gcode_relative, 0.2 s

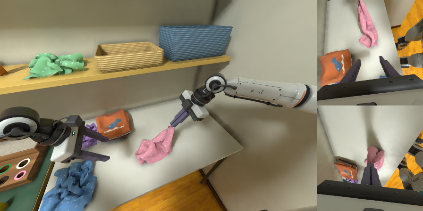R 469 -161 973, 13 45 -88, -97 -14 -22, 3. L 414 153 959, 15 -42 -89, -99 -14 -9, 72. Base. Head -12 40. Camera 153 -18 1376, 75 -16 -64, -21 -98 0

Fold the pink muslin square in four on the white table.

T1 G91 G1 X4.8 Y-18.4 Z-18.7 A0.2 B0.3 C0.1 S4.6
T2 G91 G1 X0.4 Y-8.0 Z-4.5 A1.0 B0.7 C0.0 S71.9
